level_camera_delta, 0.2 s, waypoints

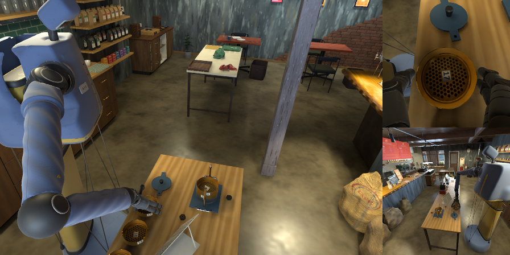R -225 1115 923, 16 85 50, 95 1 -32, 144, tips 0 -84 177, 15 83 178, -15 82 178. Base. Camera 1146, 2 53 85, 100 -3 0

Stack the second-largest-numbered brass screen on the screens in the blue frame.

R499500500500499500497t500505500i500496500m500496500 B500500500
